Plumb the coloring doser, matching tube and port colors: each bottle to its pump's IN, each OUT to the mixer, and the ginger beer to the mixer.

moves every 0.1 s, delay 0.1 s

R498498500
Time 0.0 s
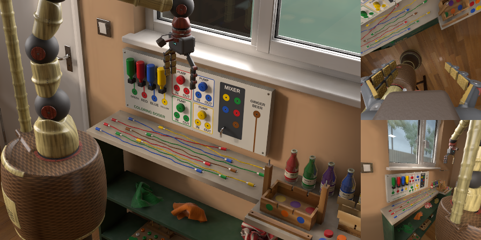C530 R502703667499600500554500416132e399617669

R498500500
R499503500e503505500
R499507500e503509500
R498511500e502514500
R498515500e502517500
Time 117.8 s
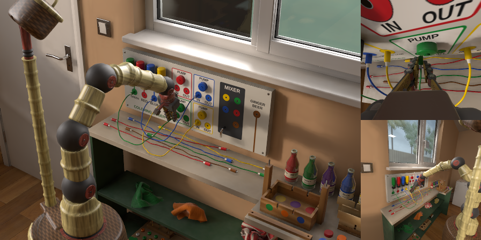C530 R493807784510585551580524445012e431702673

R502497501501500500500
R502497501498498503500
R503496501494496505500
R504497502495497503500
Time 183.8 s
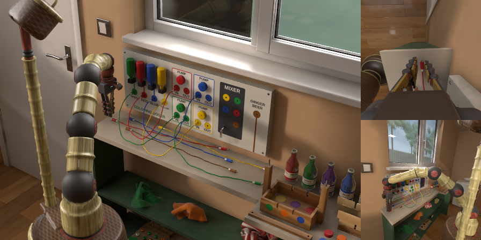C530 R416823825502600503556497583020e410724722

R518512489
R511511493
R504512497500500499500
R502512498
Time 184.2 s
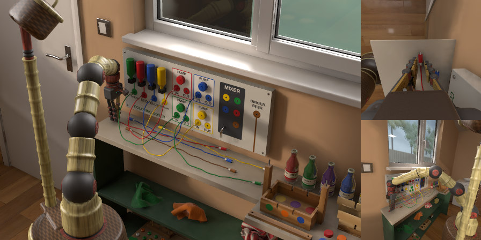C530 R422829823502600504555495584020e413723721

R500507498
hold
R500500498500500500491
hold
hold
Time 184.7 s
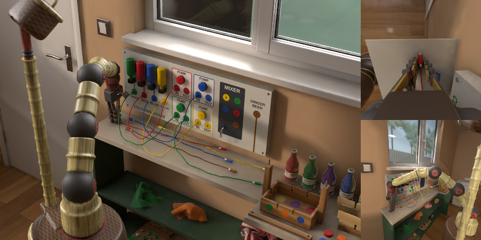C530 R422831822503600504554495584020e413724721

hold
hold
hold
hold
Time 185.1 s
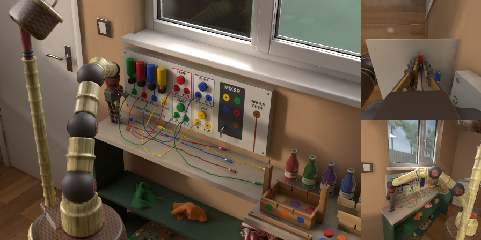C530 R422831822503600504554495584013e413724721

hold
R499489500
R496478502
R486467506501503501500
R475464509501506502500
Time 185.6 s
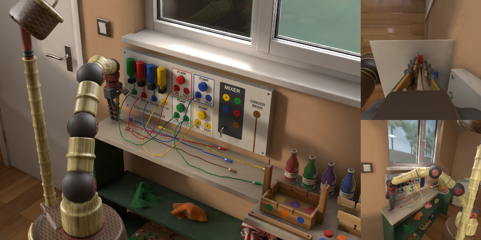C530 R419824824502600504556495583013e412722720

R467463513501508503500
R464465515501509504500
R463465516502510505500
R464463515502510505500
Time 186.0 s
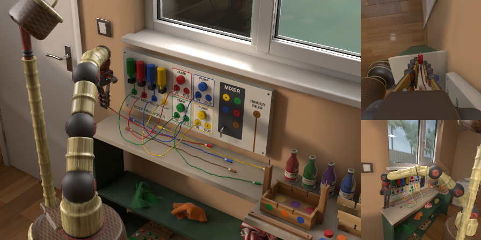C530 R404809831498600506567497574013e406723722

R467459512503511505500
R471455510505512505500
R477451506507513505500
R482448504509513505500
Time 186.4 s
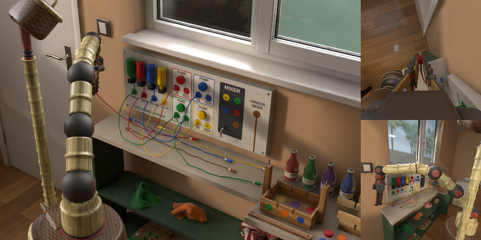C530 R392791836493599514579497561013e402721721

R488447500510513506500
R493446497510513506500
R496445496511513505500
R497445496512513505500
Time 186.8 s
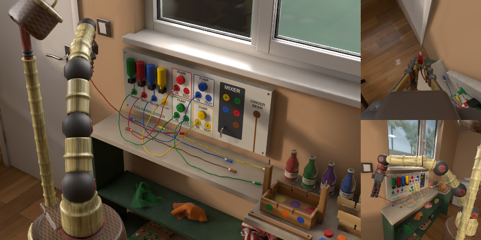C530 R388768836490595530590496544013e402711710

R497446494512514505500
R498445493511514504500
R499445492511514504500
R500446490511514503500
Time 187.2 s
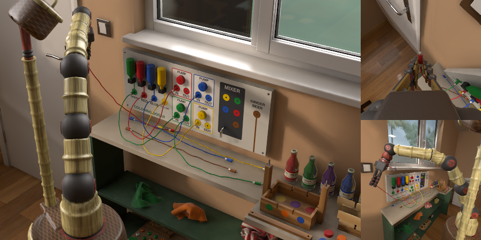C530 R387745834492587548597496523013e402703697

R502447487510514502500
R501448485509514502500
R502452484509513502500
R503456483508512501500
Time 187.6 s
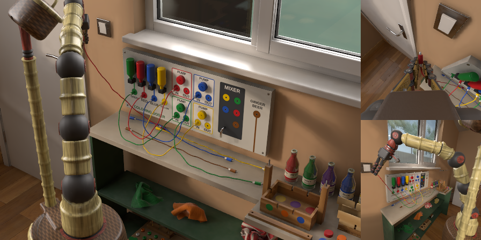C530 R388724829501579561600498502013e401697686

R503457481507512500500
R503458479506513500500
R504459478506513500500
R505461476506513500500
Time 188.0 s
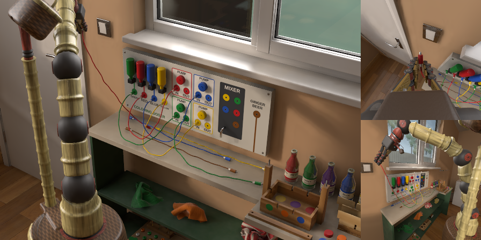C530 R390706821512573567599499483013e400693678

R506461475505513499500
R505461474505512499500
R505463476505512499500
R505466477504512499500
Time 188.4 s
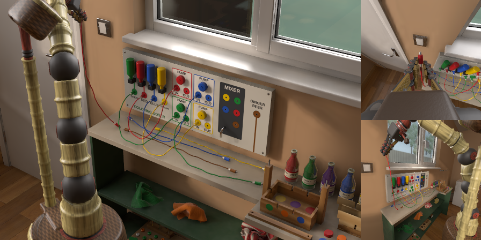C530 R392690811526567569594500465013e398692673

R504472481503510499500
R503480486502507499500
R501489492501503499500
hold
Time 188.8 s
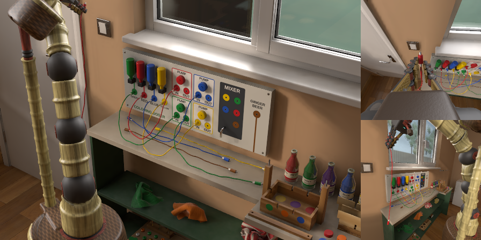C530 R394681805534565568590500455013e397692673

hold
hold
hold
hold
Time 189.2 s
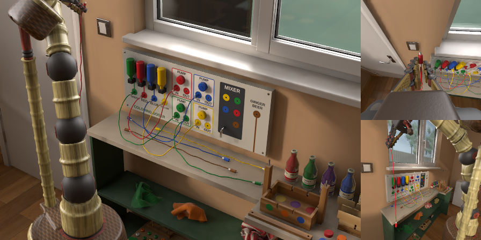C530 R394682805534565568590500455013e397692673

hold
R499499497
hold
hold
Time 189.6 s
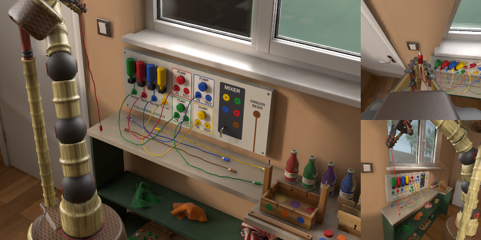C530 R394682805534565568590500455013e397692672

hold
hold
hold
hold
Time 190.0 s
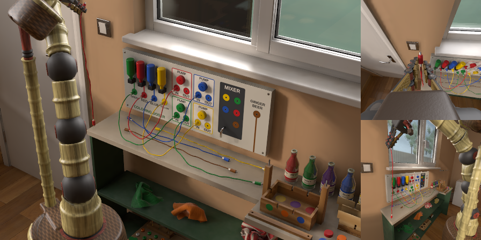C530 R394682805534565568590500456013e397692672

R500498498
hold
hold
hold
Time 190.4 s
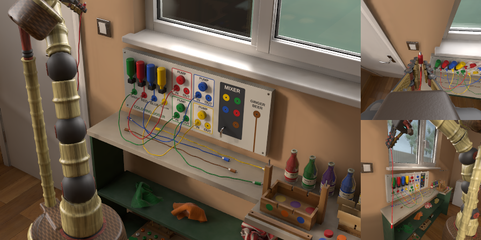C530 R394682805534565568590500456013e397692672

hold
hold
hold
hold
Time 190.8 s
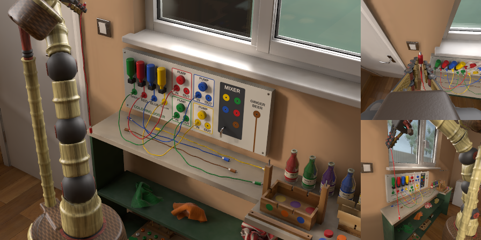C530 R394682805534565568590500456013e397692672

hold
hold
hold
hold
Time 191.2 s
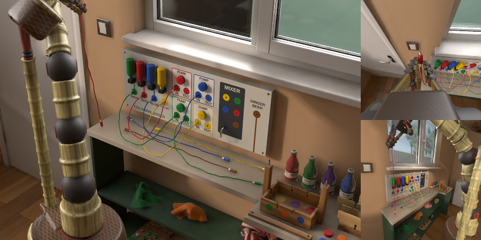C530 R394682805534565568590500456013e397692672

hold
hold
hold
hold
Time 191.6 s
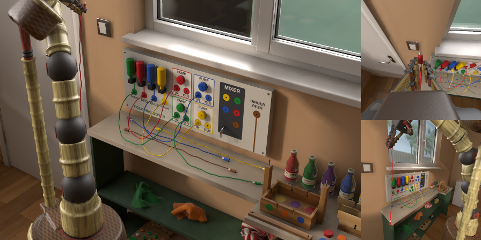C530 R394682805534565568590500456013e397692672

hold
hold
hold
hold
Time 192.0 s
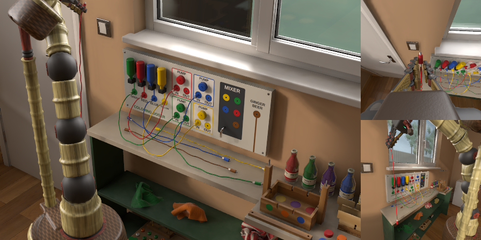C530 R394682805534565568590500456013e397692672

hold
hold
hold
hold
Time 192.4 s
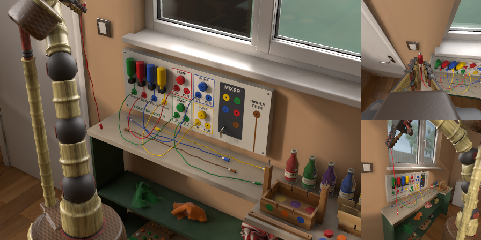C530 R394682805534565568590500456013e397692672

hold
hold
hold
hold
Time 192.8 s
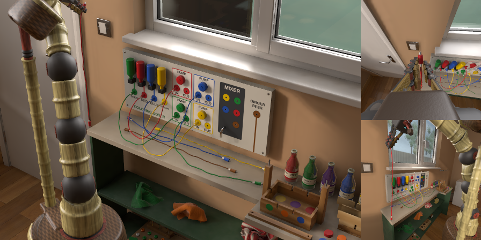C530 R394682805534565568590500456013e397692672

hold
hold
hold
hold
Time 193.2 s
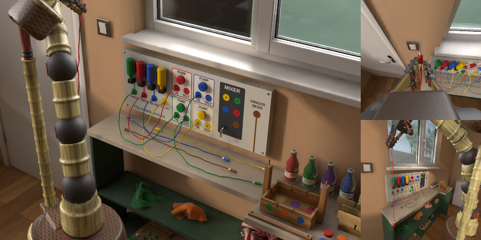C530 R394682805534565568590500456013e397692672

hold
hold
hold
hold
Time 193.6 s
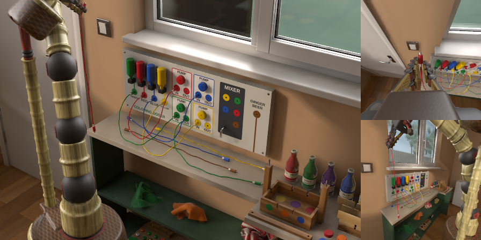C530 R394682805534565568590500456013e397692672

hold
hold
hold
hold
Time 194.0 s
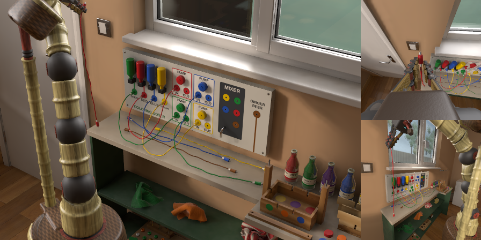C530 R394682805534565568590500456013e397692672

hold
hold
hold
hold
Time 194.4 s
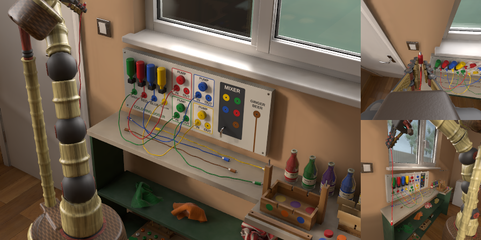C530 R394682805534565568590500456013e397692672

hold
hold
hold
hold
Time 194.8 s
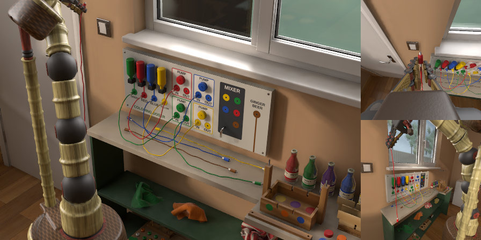C530 R394682805534565568590500456013e397692672

hold
hold
hold
hold
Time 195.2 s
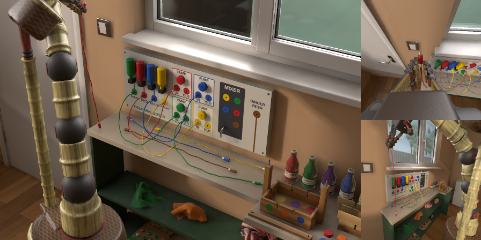C530 R394682805534565568590500456013e397692672

hold
hold
hold
hold
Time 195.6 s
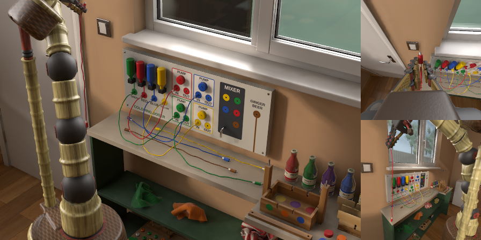C530 R394682805534565568590500456013e397692672

hold
hold
hold
hold
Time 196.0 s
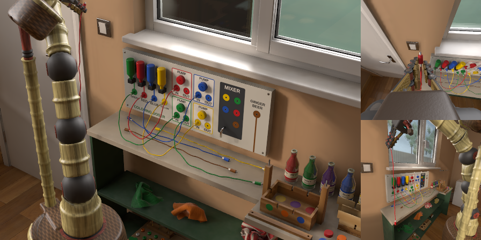C530 R394682805534565568590500456013e397692672

hold
hold
hold
Re497505507
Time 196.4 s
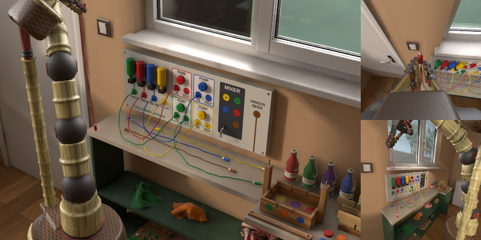C530 R394682805534565568590500456013e397692672

R501498497500501500500
R504498493501503500500
R508496489501506500500
R511495484500508500500
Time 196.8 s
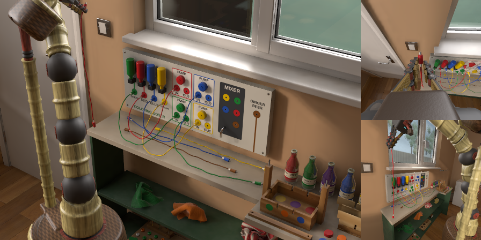C530 R396681803537564567587500451013e397692671

R513497483500509500500
R499499499500500500500
R493498505
R496499503
